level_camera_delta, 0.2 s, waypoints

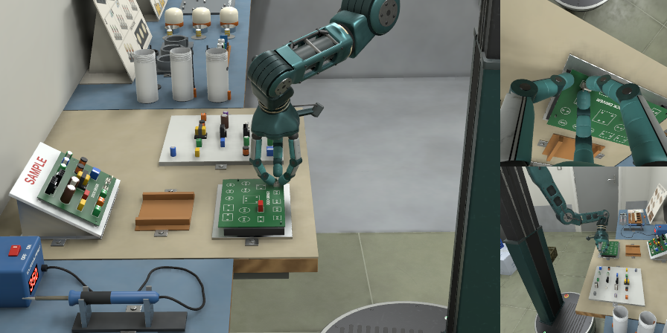R 37 719 1458, 2 100 -2, -9 -2 -100, 16, tips 0 -23 153, 11 6 154, -12 7 154. Base. Camera 749, -1 43 90, 100 2 0

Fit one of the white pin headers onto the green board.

R500500500500500500504t500499500i503502500m497501500 B500500500
